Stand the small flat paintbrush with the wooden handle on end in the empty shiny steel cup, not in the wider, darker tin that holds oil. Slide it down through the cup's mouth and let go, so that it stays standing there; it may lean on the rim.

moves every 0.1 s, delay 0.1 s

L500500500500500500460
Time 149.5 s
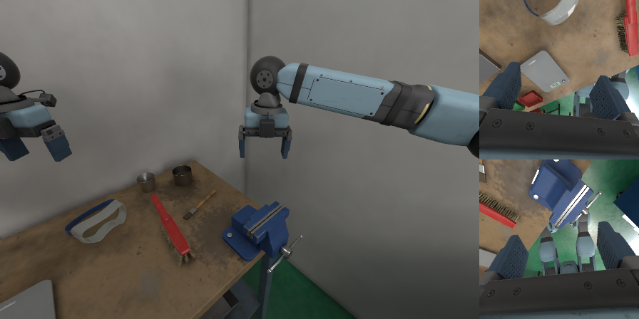C532 R515561358500600500600500497094e607530320 L386556347500600500600500497094e333525263

L507502505500501500460
L517506512499502500460
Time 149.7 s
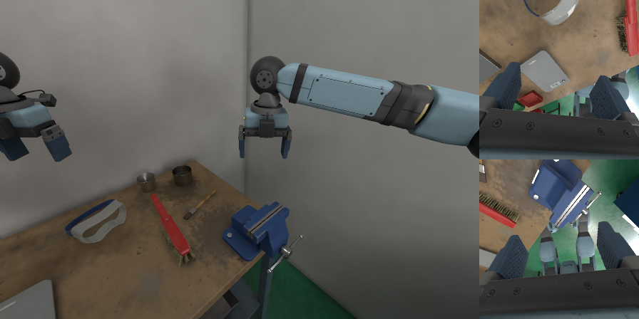C532 R515561358500600500600500497094e606530321 L387556347500600500600500497094e333525263

L529511519499503501460
L537515525499503501476
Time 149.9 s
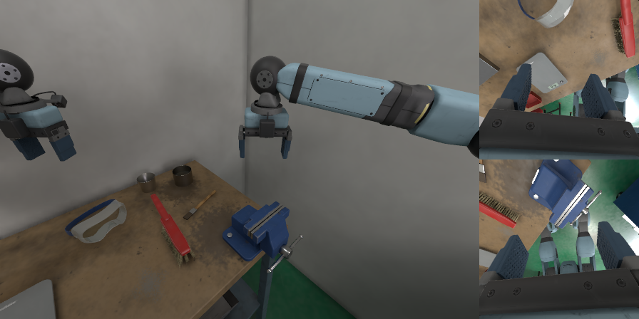C532 R515561358500600500600500497094e607530321 L391558350500600499600500495058e335524267

L541516528499504501500e524489539
L541517528499505500500e528489540
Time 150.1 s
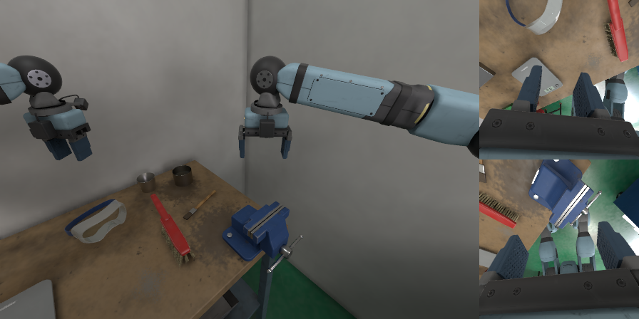C532 R515561358500600500600500497094e606530320 L400561356499600498600501493045e339522275

L541518528499505500500
L541519528499505501500
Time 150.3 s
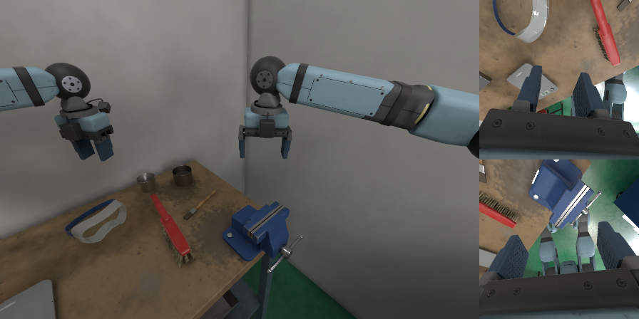C532 R515561358500600500600500497094e606530321 L409565362499600497599501489045e345519284

L540520528499505501500
L540521527499505500500
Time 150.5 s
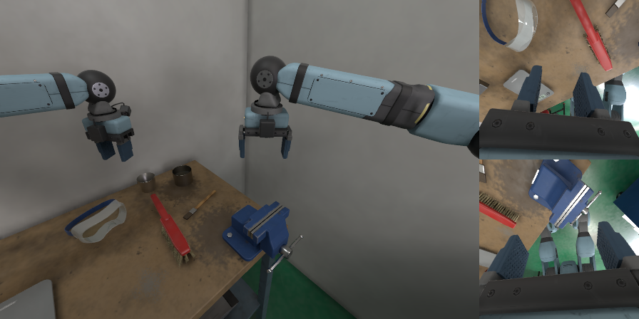C532 R515561358500600500600500497094e607530320 L418569368497600496599502485045e352519292

L539522527499505500500e536503534
L539523527499505501500
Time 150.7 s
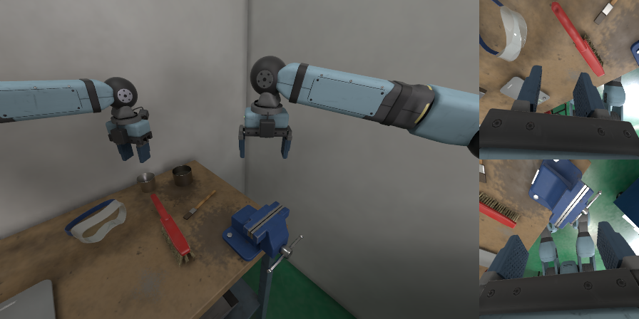C532 R515561358500600500600500497094e607530320 L427574374497600495598502481045e359520300

L539524526499506501500
L538527526499506500500
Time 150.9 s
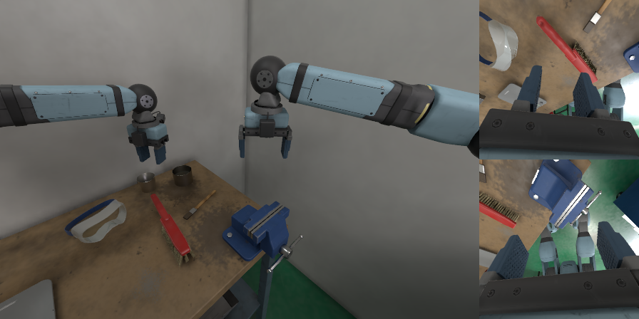C532 R515561358500600500600500497094e607530321 L433578379496600494598502478045e368521308

L536529525498506500500
L535530524498507500500e542516525
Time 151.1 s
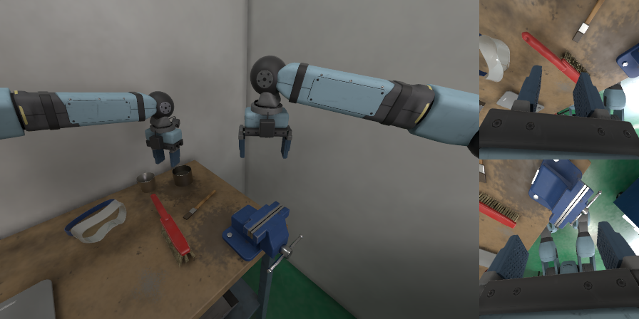C532 R515561358500600500600500497094e606530320 L443585386496600492596502473045e376524315

L534532524498507501500e545516523
L533534523498507501500
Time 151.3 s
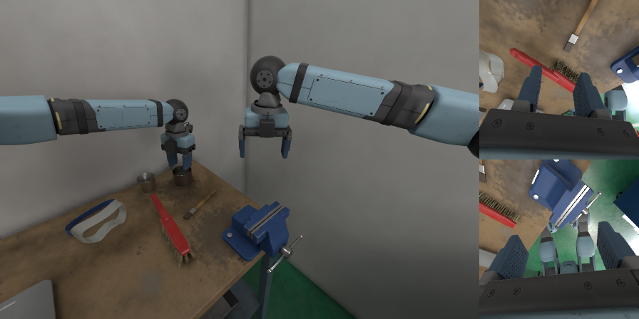C532 R515561358500600500600500497094e607530320 L451592391495599491595502468045e386528320

L531537521498508500500
L528540519498508500500
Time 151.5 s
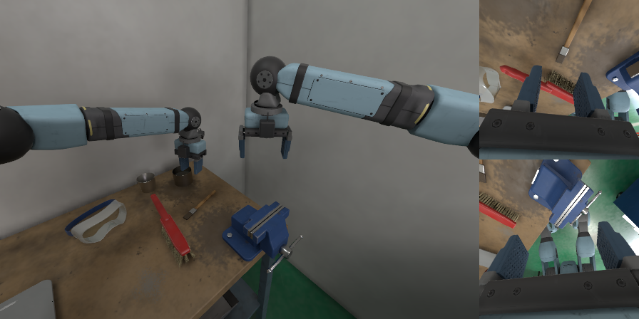C532 R515561358500600500600500497094e606530321 L458600396494599489593502462045e396532325

L523541516498508500500
L518539513498508501500e537526507
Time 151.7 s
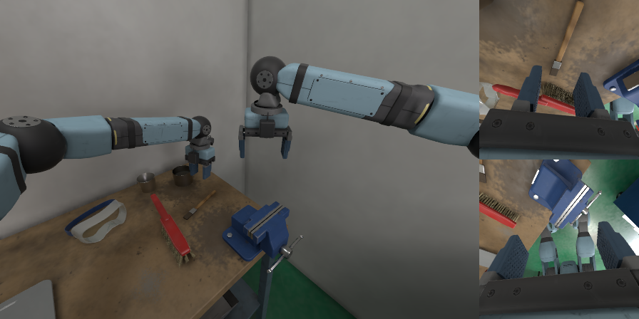C532 R515561358500600500600500497094e607530320 L465609400493599487590501457045e405539328

L512534510499507501500e530520504
L508526506499505500500
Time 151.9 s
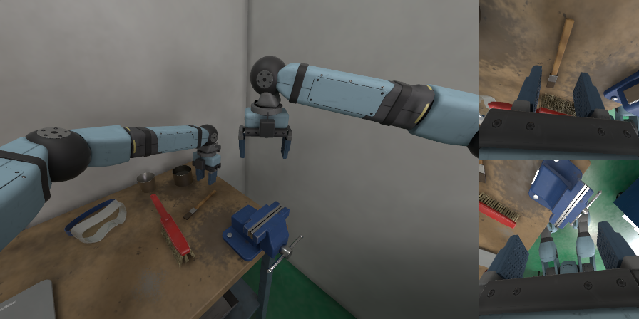C532 R515561358500600500600500497094e606530320 L468617402491599485587500452045e414545330

L503515503
L500506501500501500500
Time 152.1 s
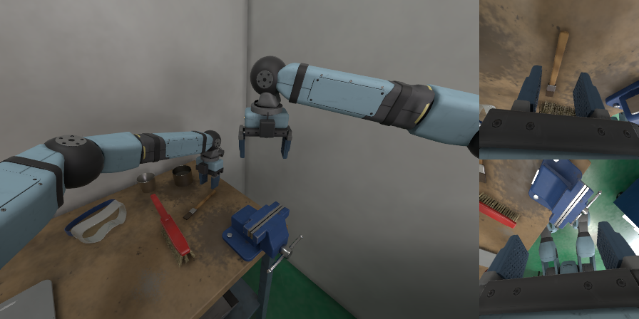C532 R515561358500600500600500497094e606530320 L470622403491598485586500449045e419549330

hold
hold
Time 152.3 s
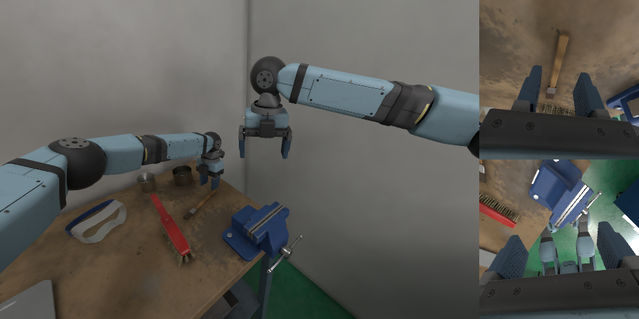C532 R515561358500600500600500497094e607530320 L470623403491598485586500449045e420550330

L500511500
L499522500
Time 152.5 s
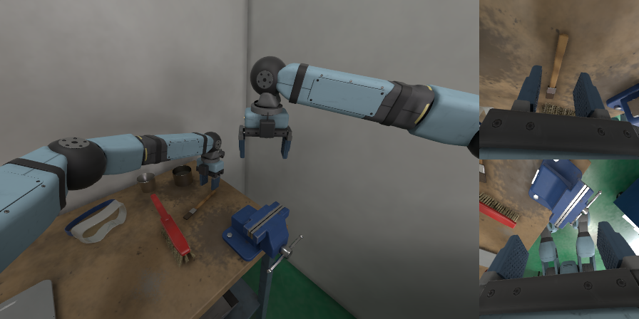C532 R515561358500600500600500497094e606530321 L469623403491598485586500448045e420550331

L500527499
L500523500
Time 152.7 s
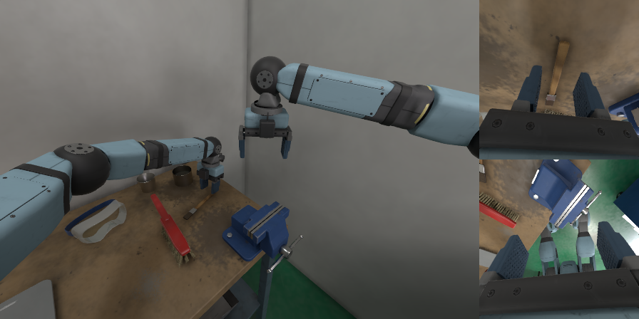C532 R515561358500600500600500497094e607530320 L469629403491598485586500448045e421553330

L500516500
L500509500
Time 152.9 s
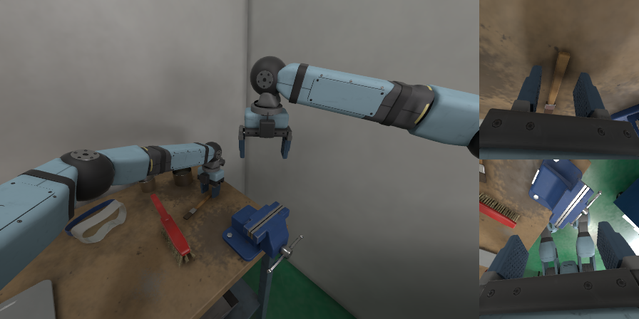C532 R515561358500600500600500497094e607530320 L469634403491598485586500448045e422557330

hold
hold
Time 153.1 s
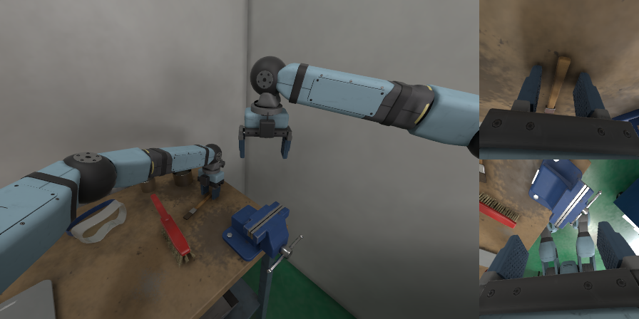C532 R515561358500600500600500497094e606530320 L469636403491598485586500448045e423558330

L500500500
hold
L500500500500500500460
L500500500500500500460
L500500500500500500460
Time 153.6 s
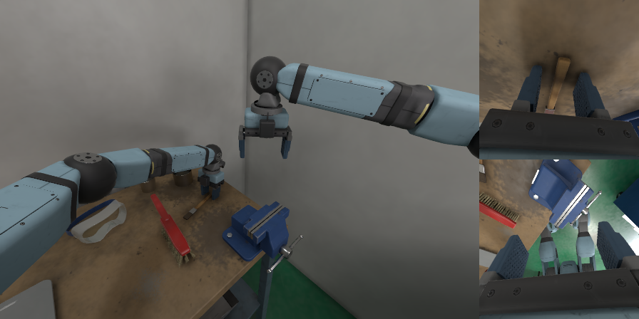C532 R515561358500600500600500497094e607530320 L469636403491598485586500448045e423559330

L500500500500500500463
hold
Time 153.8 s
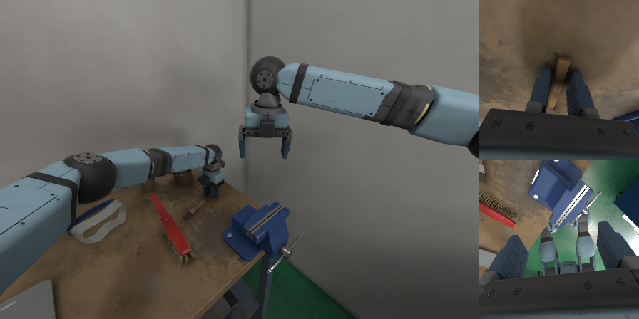C532 R515561358500600500600500497094e607530320 L469636403491598485586500448015e423558330

hold
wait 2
L499486500e496487501
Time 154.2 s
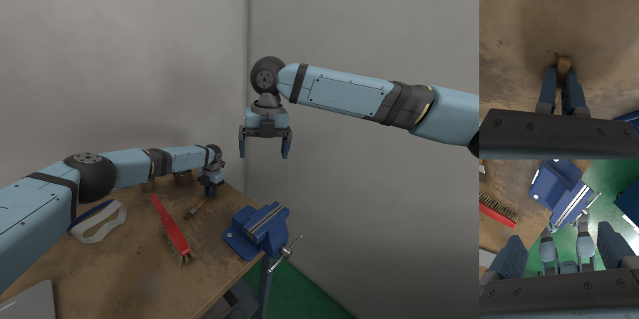C532 R515561358500600500600500497094e607530320 L469636403491598485586500448012e423558330

L498471500501500500500
L496458501502500500500
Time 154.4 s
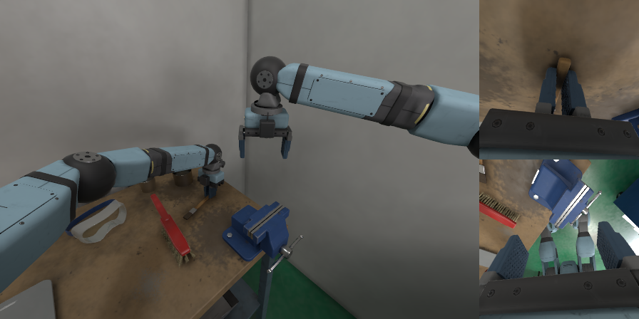C532 R515561358500600500600500497094e607530320 L469634403491598485586500448012e422556330

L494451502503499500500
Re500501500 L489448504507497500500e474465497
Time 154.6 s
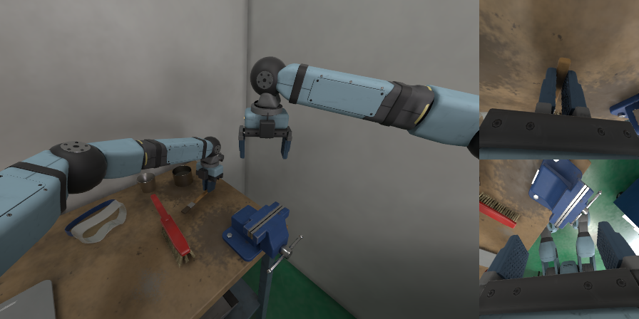C532 R515561358500600500600500497094e607530321 L469625403491599487586501448012e418551330

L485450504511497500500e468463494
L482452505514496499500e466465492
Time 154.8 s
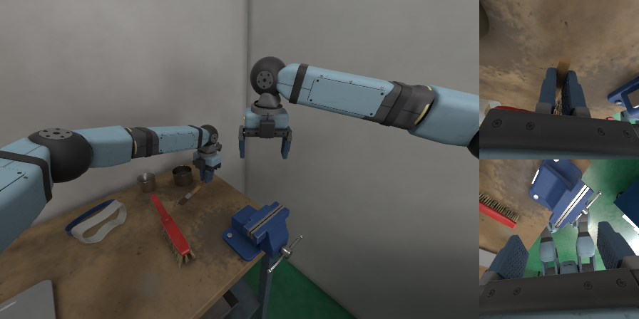C532 R515561358500600500600500497094e606530320 L466613404491599492587504450012e413543330

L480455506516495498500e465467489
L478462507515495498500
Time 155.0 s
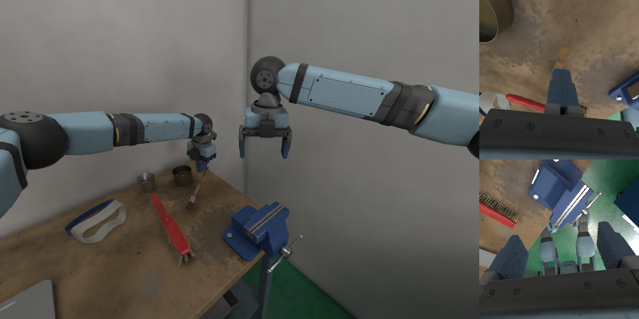C532 R515561358500600500600500497094e607530320 L463602405492600502588508453000e405535328

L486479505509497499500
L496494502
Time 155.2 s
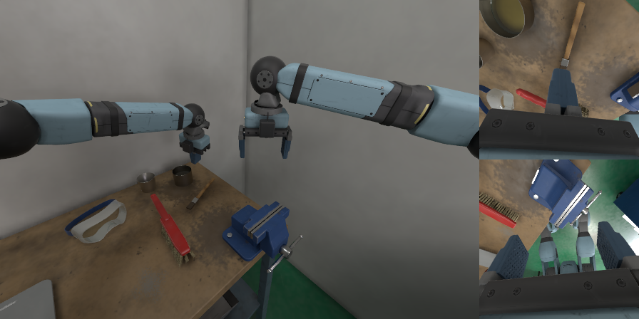C532 R515561358500600500600500497094e607530321 L458594407493599514590513458000e398529325

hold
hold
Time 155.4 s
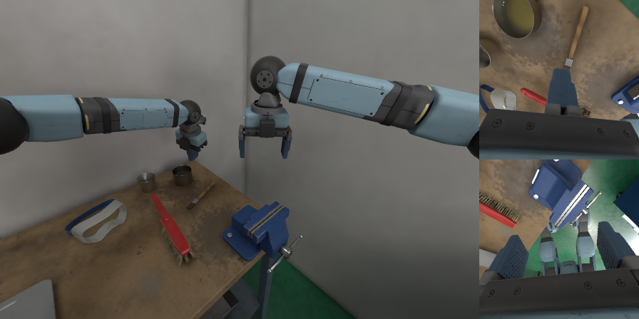C532 R515561358500600500600500497094e607530321 L457592407493598516590513459000e396528325

L506511504496500500540
L512524508492501500540
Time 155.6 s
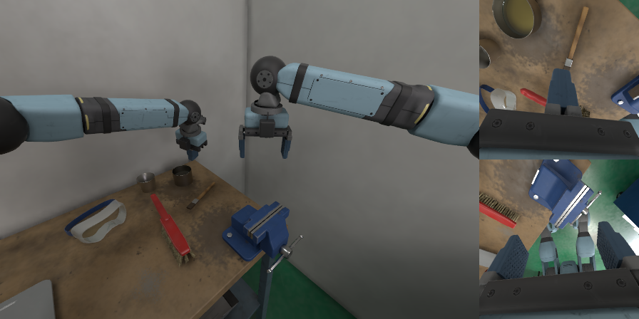C532 R515561358500600500600500497094e606530320 L457592407493598516590513459000e396528324

L516539511488501501540
L516547512486501501535
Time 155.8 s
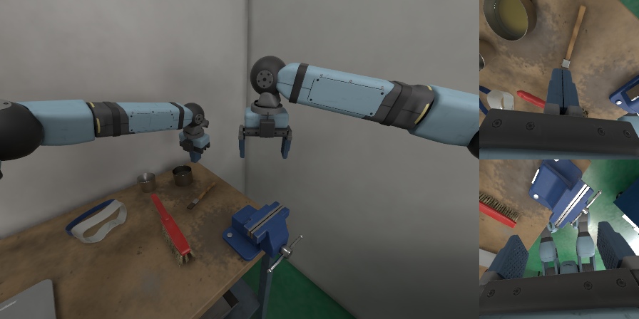C531 R515561358500600500600500497094e607530321 L459597409493599510590511458010e402533327

L513547508486502501500e549538508
L509542504488501500500e545535504
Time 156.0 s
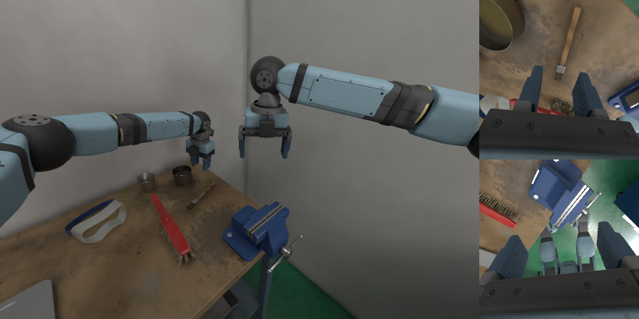C532 R515561358500600500600500497094e606530320 L462604411492600502590508457043e412541330

L505532502492501500500e534529501
L502524500494501500500e526520499
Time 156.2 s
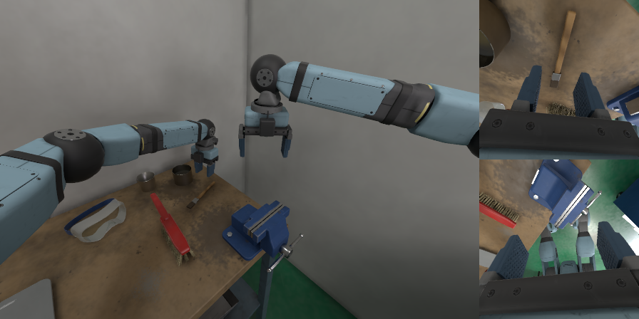C532 R515560358500600500600500497094e606529320 L464614412492599492589503455045e422548331

L500513500
hold
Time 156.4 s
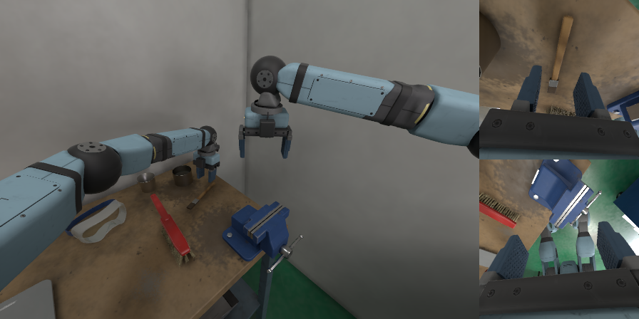C532 R515561358500600500600500497094e607530320 L465622412492599485589500454045e428554331

L500500500
hold
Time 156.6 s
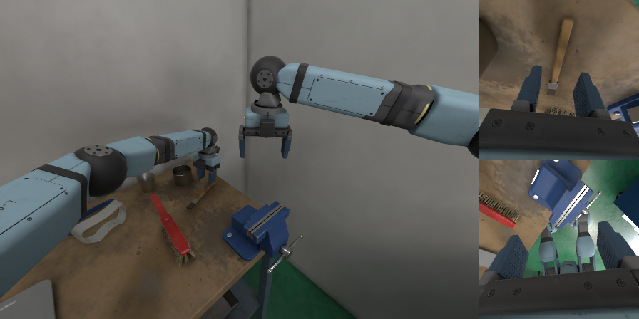C532 R515561358500600500600500497094e606530320 L465623412492598484589500454045e429554331

L500502500
L500512500
